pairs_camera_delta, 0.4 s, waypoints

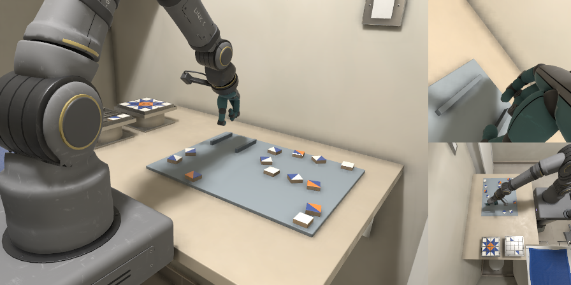R 36 -48 878, -3 93 36, 50 -29 81, 21, tips 13 16 91, 14 63 91, 5 36 62. Base. Camera 346, 3 -93 -36

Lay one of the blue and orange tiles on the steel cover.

position x=+174 y=+48 z=-27 rotation rx=+0.3 ry=-4.6 rz=-1.9 thumb thumb_x=+0 thumb_y=+0 thumb_z=+0 index index_x=+0 index_y=+0 index_z=+0 middle middle_x=+0 middle_y=+0 middle_z=+0 | base forward=+0 left=+0 turn_left=+0.0
